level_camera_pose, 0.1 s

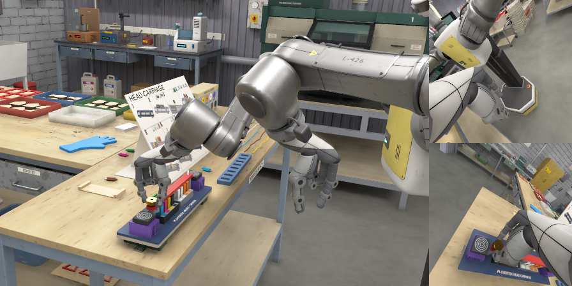R -124 447 926, 0 100 0, -82 0 57, 14, tips 15 29 134, 19 69 136, 7 49 67, -11 47 60. L 187 333 701, 0 100 0, -86 0 -50, 17, tips 15 -27 134, 16 -74 135, 7 -47 80, -11 -43 71. Base. Camera 551, 2 31 95, 100 -5 0
R469612481500600500418500557014t500500500i500500500m500500500r500500500 L547583425500600500414500450017t500500500i500500500m500500500r500500500 B500500500

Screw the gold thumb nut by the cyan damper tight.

R469612481500600500418500558017t500497499i500505499m500500501 Lt500499499m500499500
